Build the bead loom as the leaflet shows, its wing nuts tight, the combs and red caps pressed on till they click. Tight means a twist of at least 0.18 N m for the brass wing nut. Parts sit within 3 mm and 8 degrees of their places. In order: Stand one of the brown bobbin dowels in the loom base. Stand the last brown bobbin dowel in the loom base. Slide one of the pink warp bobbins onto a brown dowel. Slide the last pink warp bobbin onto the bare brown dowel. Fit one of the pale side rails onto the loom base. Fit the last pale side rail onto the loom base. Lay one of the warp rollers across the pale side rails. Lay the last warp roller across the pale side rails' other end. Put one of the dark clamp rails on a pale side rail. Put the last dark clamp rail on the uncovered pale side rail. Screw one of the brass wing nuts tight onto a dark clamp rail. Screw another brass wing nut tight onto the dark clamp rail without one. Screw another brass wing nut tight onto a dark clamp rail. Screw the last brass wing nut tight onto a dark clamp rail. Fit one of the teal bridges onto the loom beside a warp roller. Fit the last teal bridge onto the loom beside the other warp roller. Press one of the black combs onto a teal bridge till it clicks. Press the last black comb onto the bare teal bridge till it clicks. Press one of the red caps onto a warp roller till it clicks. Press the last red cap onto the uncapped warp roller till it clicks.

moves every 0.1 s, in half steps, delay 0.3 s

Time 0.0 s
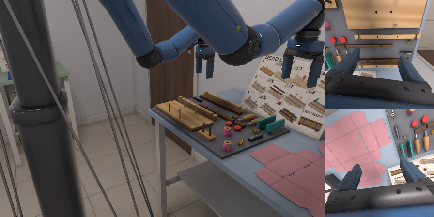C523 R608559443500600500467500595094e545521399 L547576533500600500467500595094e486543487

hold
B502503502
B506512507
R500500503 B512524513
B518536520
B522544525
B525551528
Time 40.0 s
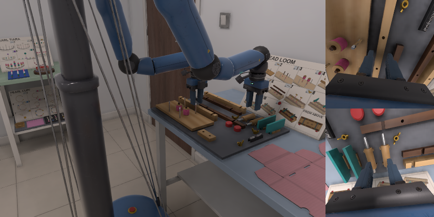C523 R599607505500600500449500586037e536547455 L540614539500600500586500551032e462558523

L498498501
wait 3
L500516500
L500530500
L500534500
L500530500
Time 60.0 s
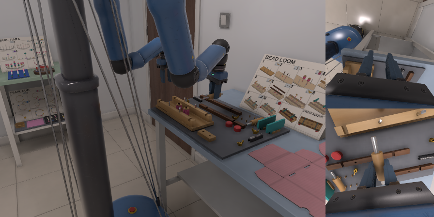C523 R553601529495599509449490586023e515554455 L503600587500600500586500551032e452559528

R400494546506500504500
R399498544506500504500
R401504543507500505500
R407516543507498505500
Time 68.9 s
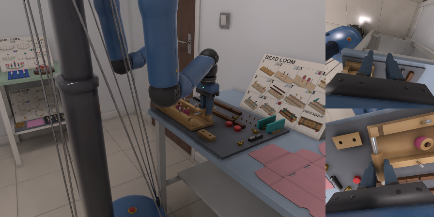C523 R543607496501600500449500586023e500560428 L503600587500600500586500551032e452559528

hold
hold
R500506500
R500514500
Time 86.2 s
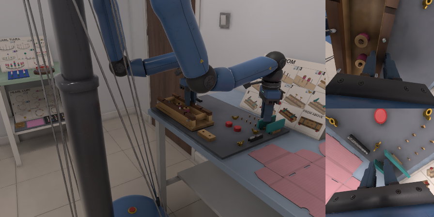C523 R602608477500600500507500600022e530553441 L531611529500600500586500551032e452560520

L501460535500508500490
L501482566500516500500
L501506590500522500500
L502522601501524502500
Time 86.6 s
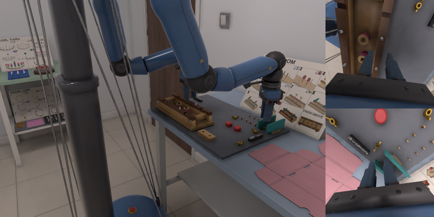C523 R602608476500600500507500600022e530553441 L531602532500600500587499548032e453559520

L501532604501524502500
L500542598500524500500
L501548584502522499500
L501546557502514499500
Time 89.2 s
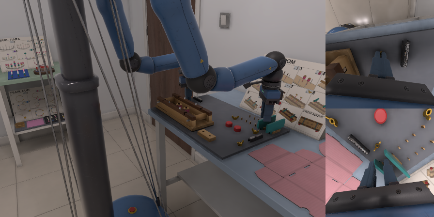C523 R602608477500600500507500600022e530553441 L532621567500600500598500521002e462558529

L478432464500476500500
L472442456500470500500
L467460449498466501500
L466474448498464501500
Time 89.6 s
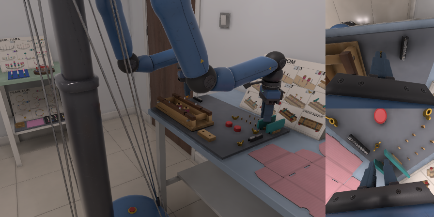C523 R602608477500600500507500600022e530553441 L530610564501600501596499528002e460558528

L468482449498464501500
L468488449498464501500
L467492449498466501500
L466492448500466500500
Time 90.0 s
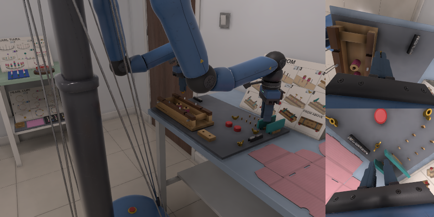C523 R602608477500600500507500600022e530553441 L523602553500600501585499552002e452560523

L466492448500464500500
L467494449498464501500
L469496450498466501500
L469498450500466500500
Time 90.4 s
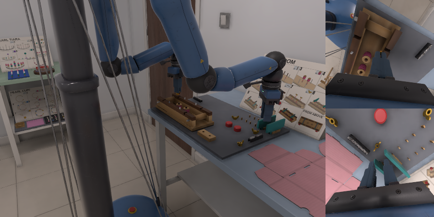C523 R602608477500600500507500600022e530553441 L516600542500600501568499573002e442560519

L469500455500468500500
L477506467498478501500
L488510479498478501500
L496508491500446500500
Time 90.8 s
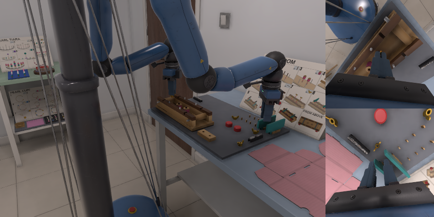C523 R602608477500600500507500600022e530553441 L509599531500600501546499589002e433559517

L499502498499412498500
L500500500499396498500
L500500500500392500500
L500500500500392500500
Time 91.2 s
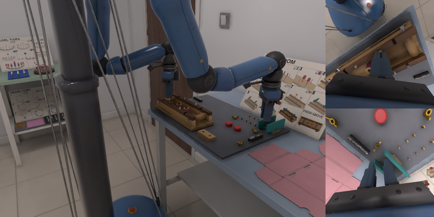C523 R602608477500600500507500600022e530553441 L506601527500600500504500600002e428559517

L500498500500392500500
L498498501500392500500
L500500500500398500500
L500500500500438500500
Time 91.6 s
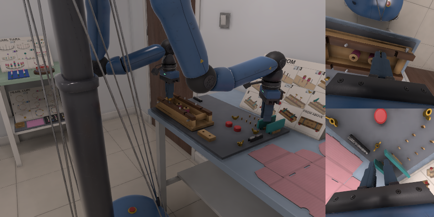C523 R602608477500600500507500600022e530553441 L506601527500600500429500571002e429559517

L500500500500480500500
hold
hold
L498506501
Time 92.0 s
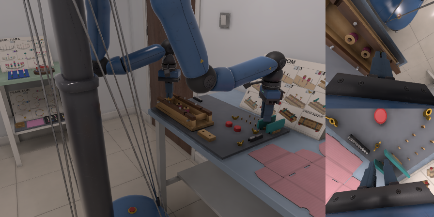C523 R602608477500600500507500600022e530553441 L506601527500600500404500530002e429559517

L498514501
L498516501
L500514500499500498500
L499508498
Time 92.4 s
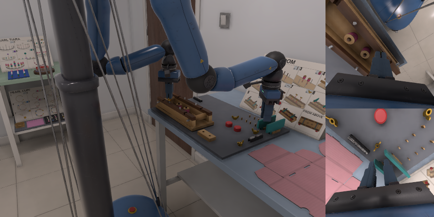C523 R602608477500600500507500600022e530553441 L506602527500600500404499529002e428559517

hold
hold
L500504500500544500500
L500504500501590502500
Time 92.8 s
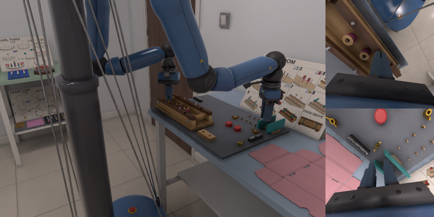C523 R602608476500600500507500600022e530553441 L506604527500600500404500529002e427558517

L500504500501604502500
L500504500500606500500
L500502500500606500500
L500502500500606500500
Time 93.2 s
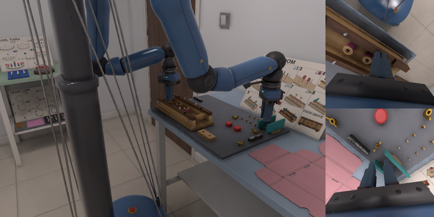C523 R602608476500600500507500600022e530553441 L506604527500600500432500574002e428559517

L500502500500608500500
L500502500500608500500
L500502500500606500500
L500502500500606500500
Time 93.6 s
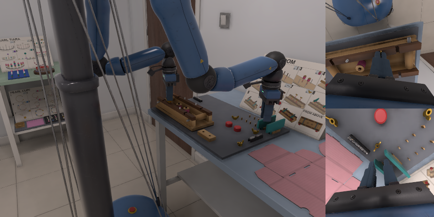C523 R602608477500600500507500600022e530553441 L506604527500600500496500600002e428559517

L500502500500606500500
L500502500500606500500
L500502500500608500500
L500502500500608500500
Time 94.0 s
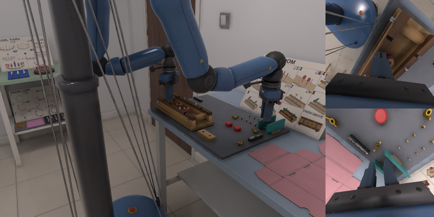C523 R602608476500600500507500600022e530553441 L506604527500600500576500565002e428559517

L500502500500608500500
L500502500500606500500
L500502500500606500500
L500502500500606500500
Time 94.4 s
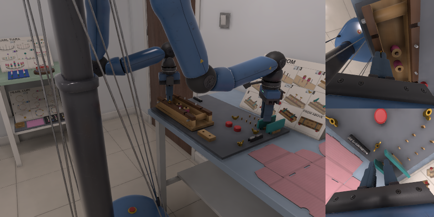C523 R602608477500600500507500600022e530553441 L506604527500600500600500499002e428559517

L500502500500606500500
L500502500500600500536
L500502500500562500500
L500500500500522500500
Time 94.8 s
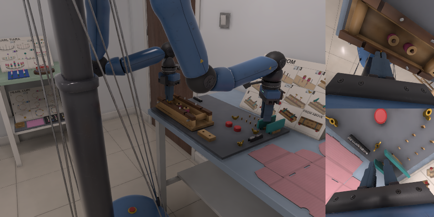C523 R602608477500600500507500600022e530553441 L506604527500600500568500427002e428559517

hold
hold
hold
L500500500499492498500
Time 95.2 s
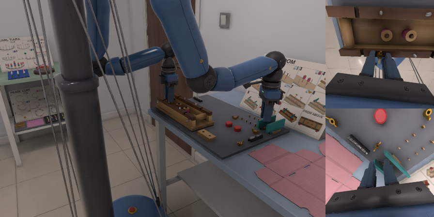C523 R602608477500600500507500600022e530553441 L506604527500600500536500407038e428559517

L500500500499454498500
L498500501500414500500
L500500500500396500500
L499500498500392500500
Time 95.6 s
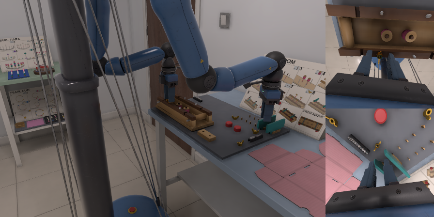C523 R602608477500600500507500600022e530553441 L506604527501600500543500410038e427559517

L499498498500392500500
L500498500500392500500
L500500500500392500500
L500500500500392500500
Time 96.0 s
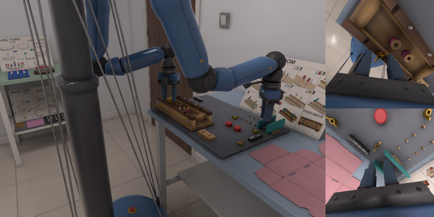C523 R602608477500600500507500600022e530553441 L506604527500600500595500467038e427558517

L500498500500392500500
L500498500500392500500
L500500500500392500500
L500500500500392500500
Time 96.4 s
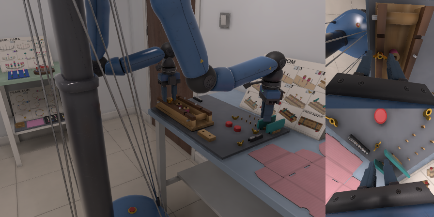C523 R602608477500600500507500600022e530553441 L506604527500600501582500557038e427559517

L501500502500392500500
L501500502500392500500
L500498500499392498500
L499498498499392498500
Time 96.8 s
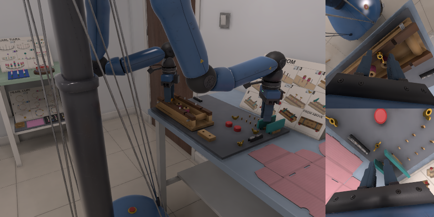C523 R602608477500600500507500600022e530553441 L506604527500600501524499597038e428559517

L500500500500392500500
L500500500500392500500
L500500500500392500500
L498500501500392500500
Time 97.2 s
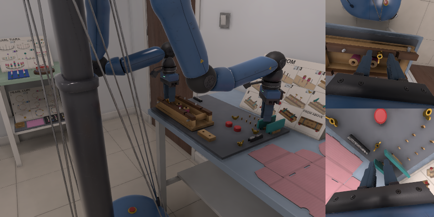C523 R602608477500600500507500600022e530553441 L506604527500600500445500583038e428559517

L498498501499392498500
L499498498499392498500
L499500498500392500500
L500500500500392500500
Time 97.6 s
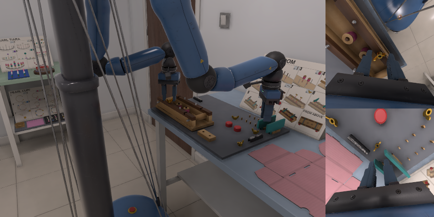C523 R602608477500600500507500600022e530553441 L506604527500600500401500515038e428559517

L500498500500392500500
L500498500500392500462
L500500500500392500500
L500500500500400500500
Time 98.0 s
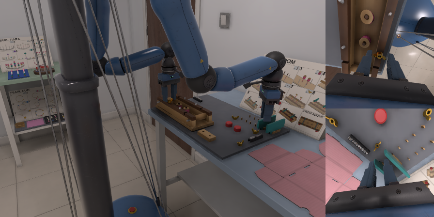C523 R602608477500600500507500600022e530553441 L506604527500600500429500430038e428559517

L500500500500438500500
hold
L500498500500498500500
hold
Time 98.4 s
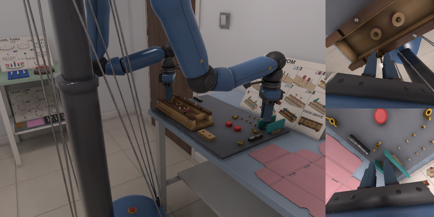C523 R602607476500600500507500600022e530553441 L506604527500600500489500401003e427559517

hold
hold
L500498500500546500500
L500498500500592500500
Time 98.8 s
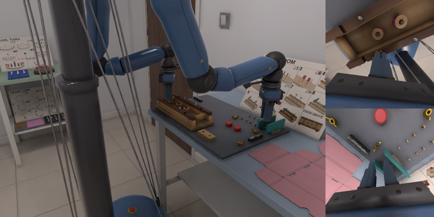C523 R602608477500600500507500600022e530553441 L506604527500600500490500400002e427559517

L500498500500606500500
L500498500500608500500
L500498500500608500500
L500498500500608500500
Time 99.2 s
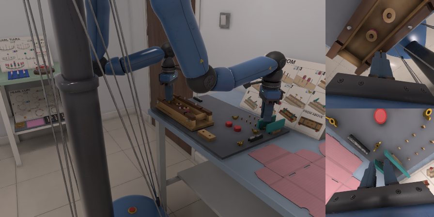C523 R602608477500600500507500600022e530553441 L506604527500600500448500415002e427559517

L500498500500608500500
L499498498500608500500
L499498498500608500500
L499498498500608500500
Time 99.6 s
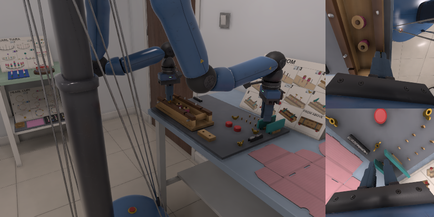C523 R602608477500600500507500600022e530553441 L506604527500600500402500481002e427559517

L499498498500608500500
L499498498500608500500
L499498498500608500500
L499498498500610500500
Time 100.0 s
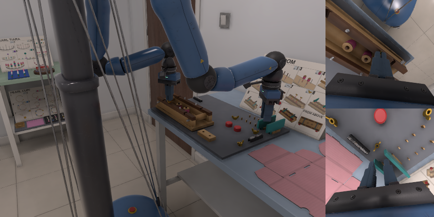C523 R602608477500600500507500600022e530553441 L506604527500600500426500567002e428559517

L499498498500608500500
L497498499500608500500
L497498499500610500500
L498498501500608500500
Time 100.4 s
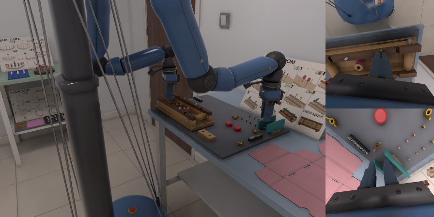C523 R602608477500600500507500600022e530553441 L506604527500600500489500599002e428559517

L498498501502608499500
L498498501502608499500
L498498501500608500500
L498498501501608502500
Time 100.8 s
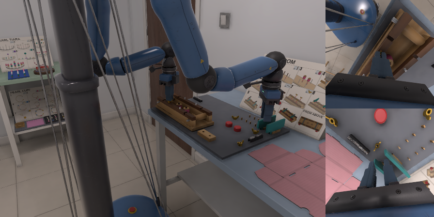C523 R602608476500600500507500600022e530553441 L506604527500600500566500575002e428559517

L498498501500608500500
L498498501500608500500
L500498500500608500500
L500498500500608500500
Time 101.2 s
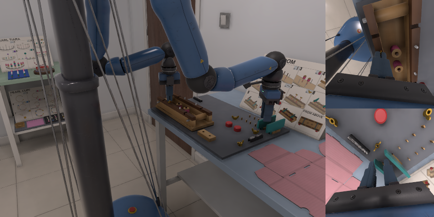C523 R602608477500600500507500600022e530553441 L506604527500600500600500491002e427559517

L500498500500608500500
L500498500500600500536
L500498500500562500500
hold
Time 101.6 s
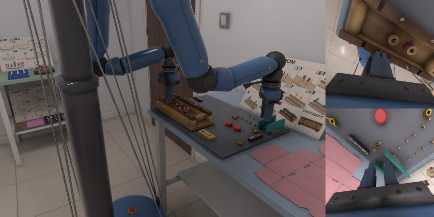C523 R602608477500600500507500600022e530553441 L506604527500600500568500427002e428559517

hold
L500498500500500500500
hold
hold
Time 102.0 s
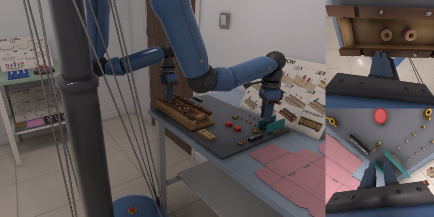C523 R602608477500600500507500600022e530553441 L506604527500600500537500407006e427559517

hold
L500500500500492500500
L500500500500454500500
L500500500500414500500
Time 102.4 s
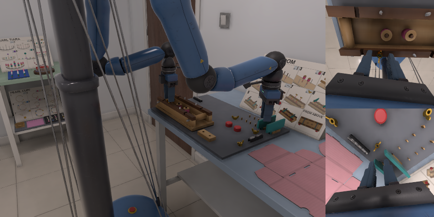C523 R602608477500600500507500600022e530553441 L506604527500600500537500407038e428559517

L500500500500396500500
L500500500500392500500
L500500500500392500500
L500500500500392500500
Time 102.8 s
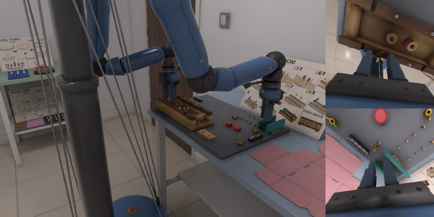C523 R602608477500600500507500600022e530553441 L506604527500600500580500440038e428559517

L500500500500392500500
L500498500500392500500
L500498500500392500500
L500500500500392500500
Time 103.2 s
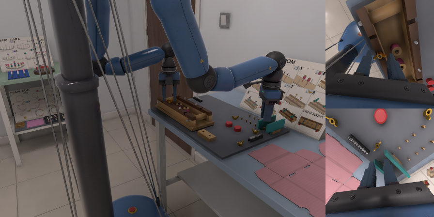C523 R602608477500600500507500600022e530553441 L506604527500600500600500508038e428559517

L500500500500392500500
L499500498500392500500
L499500498500392500500
L500500500500392500500
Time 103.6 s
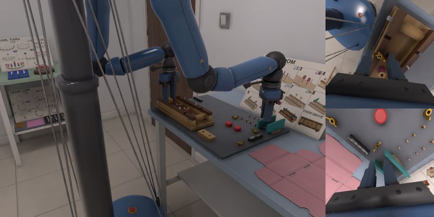C523 R602608477500600500507500600022e530553441 L506604527500600500553500585038e428559517

L500500500500392500500
L500498500500392500500
L500498500500392500500
L500500500500392500500
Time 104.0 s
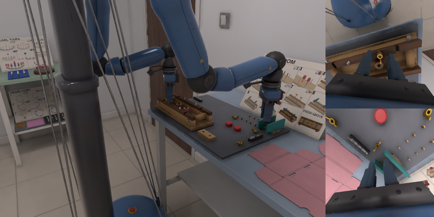C523 R602608477500600500507500600022e530553441 L506604527500600500473500596038e428559517

L498500501500392500500
L498500501500392500500
L500500500500392500500
L500500500499392498500
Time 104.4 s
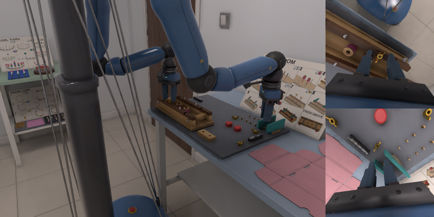C523 R602608477500600500507500600022e530553441 L506604527500600500411500545038e428559517

L500498500499392498500
L500498500500392500500
L500500500500392500500
L499500498500392500462
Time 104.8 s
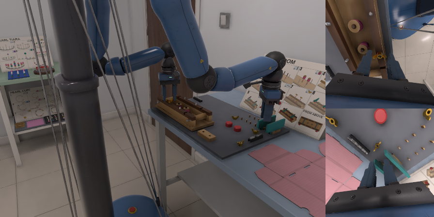C523 R602608477500600500507500600022e530553441 L506604527500600500403500474038e428559517

L499500498500392500500
L500500500500400500500
L500500500500438500500
L500498500500480500500
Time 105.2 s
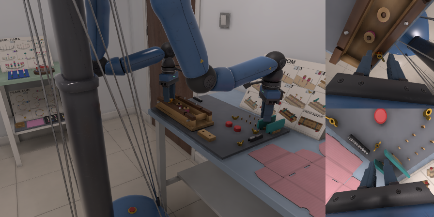C523 R602608477500600500507500600022e530553441 L506604527500600500463500407038e427559517

hold
hold
hold
hold
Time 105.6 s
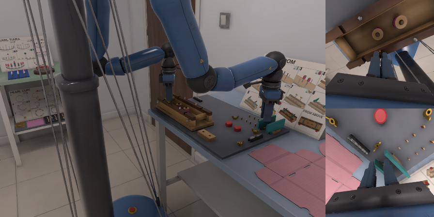C523 R602608477500600500507500600022e530553441 L506604527500600500490500400003e427559517

hold
L500500500500546500500
L500500500500592500500
L500500500500606500500
L500500500500608500500
L500500500500610500500
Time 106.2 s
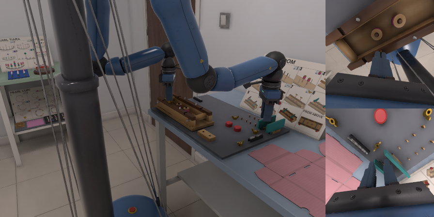C523 R602608477500600500507500600022e530553441 L506604527500600500466500406002e428559517

L500500500500610500500
L500500500500608500500
L500500500500608500500
L500500500500608500500
